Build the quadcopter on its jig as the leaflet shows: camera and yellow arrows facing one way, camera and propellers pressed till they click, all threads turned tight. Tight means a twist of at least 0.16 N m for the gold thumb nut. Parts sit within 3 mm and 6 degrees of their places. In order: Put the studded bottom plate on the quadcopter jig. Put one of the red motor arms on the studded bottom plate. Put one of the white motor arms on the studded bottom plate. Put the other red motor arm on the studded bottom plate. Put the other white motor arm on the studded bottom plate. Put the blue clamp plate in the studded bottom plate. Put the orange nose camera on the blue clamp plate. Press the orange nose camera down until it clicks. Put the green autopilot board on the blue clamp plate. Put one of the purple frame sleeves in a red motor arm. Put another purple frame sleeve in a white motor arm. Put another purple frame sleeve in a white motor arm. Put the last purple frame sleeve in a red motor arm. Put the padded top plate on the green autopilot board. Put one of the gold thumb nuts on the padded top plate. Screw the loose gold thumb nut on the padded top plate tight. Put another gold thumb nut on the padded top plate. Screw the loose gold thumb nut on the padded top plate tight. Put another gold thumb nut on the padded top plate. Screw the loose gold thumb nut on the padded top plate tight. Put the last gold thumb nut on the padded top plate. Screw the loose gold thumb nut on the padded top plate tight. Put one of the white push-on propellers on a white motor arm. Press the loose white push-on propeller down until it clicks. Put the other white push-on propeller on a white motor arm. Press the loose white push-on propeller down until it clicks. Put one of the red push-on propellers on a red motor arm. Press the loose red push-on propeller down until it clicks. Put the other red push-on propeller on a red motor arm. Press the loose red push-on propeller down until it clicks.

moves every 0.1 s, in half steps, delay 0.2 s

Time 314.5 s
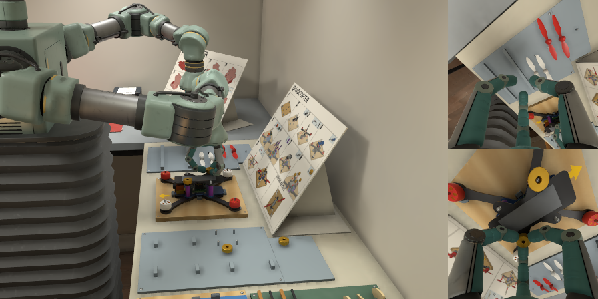C521 R492628534500600500458500591017t500483631i515508631m486508631e482568464 L479609601500600500600500507025t500521647i518490647m482490646e425540646

R496498497500610500500
R496498497500564500500
R496496497500526500500
hold
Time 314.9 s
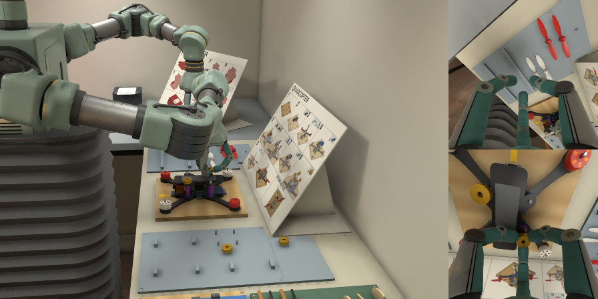C521 R492628534500600500536500593017t500483631i515508631m486508631e481575464 L479609601500600500600500507025t500521647i518490647m482490646e425540646

hold
hold
Rt500504497i494496496m506496496
Rt500500499i499500500m501500500
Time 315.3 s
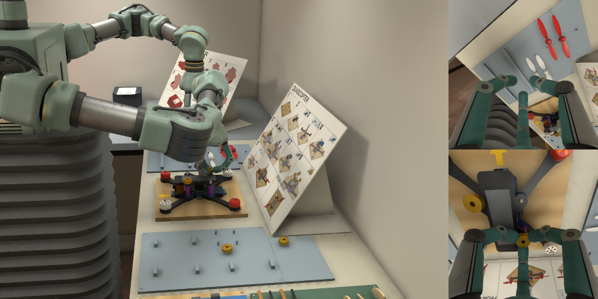C521 R492628534500600500546500589018t500483631i515509631m486508631e481575465 L479609601500600500600500507025t500521647i518490647m482490646e425540646

Rt500498500i501501500m499501500
Rt500497500i502501500m498501500
Rt500496500i503501499m497501499
Rt500497500i502501500
Rt500499500
R499498498m499501500
R499498498500474500500t500499501i501501501m498501501
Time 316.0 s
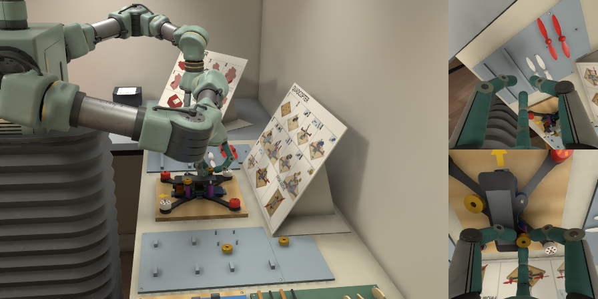C521 R492628534500600500546500589025t500479631i518510631m482510631e481575465 L479609601500600500600500507025t500521647i518490647m482490646e425540646

R499496498500430500500
R499494498500386500500i502501501
R498494496502358499500t500499501m499501501e509464500
R498494496502348499500
R498496496502344499500
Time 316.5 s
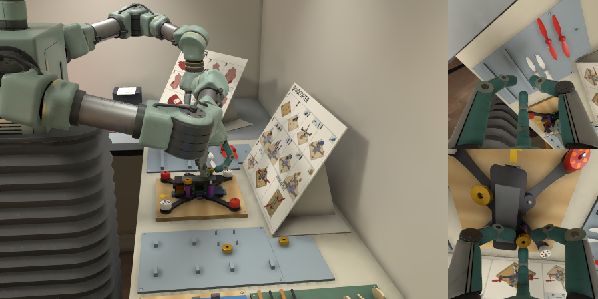C521 R492628534500600500520500598028t500478632i519511632m481511632e481573465 L479609601500600500600500507025t500521647i518490647m482490646e425540646

R499496498500344500500
R497496499500344500500
R497496499500344500500
R496498497500344500500
